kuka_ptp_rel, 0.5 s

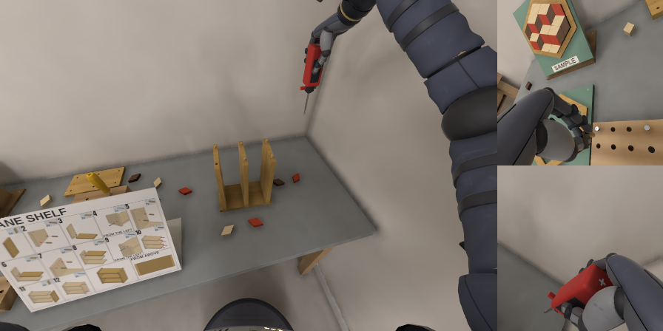R joints 100 28 -64 59 72 -85 15, 702 -198 483, 0 0 -100, 97 25 0, 34, tips 25 29 122, 23 79 125, 4 78 125, -12 65 120, -27 73 109. L joints 127 117 -124 51 93 -44 -26, 190 860 112, 0 1 -100, -74 -67 -1, 0, tips 15 -39 124, 24 -53 126, 7 -52 125, -10 -40 64, -22 -39 57. Torso joints 779. Base. Head 0 47. Camera 130 1 670, 68 0 -73, 0 -100 0

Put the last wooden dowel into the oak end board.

R: PTP_REL {A1 0.01, A2 0.09, A3 0.01, A4 0.24, A5 0.00, A6 -0.07, A7 0.14}
R: GRIP(19.3)
L: PTP_REL {A1 -5.24, A2 -4.14, A3 8.68, A4 11.37, A5 1.13, A6 -9.28, A7 -2.47}
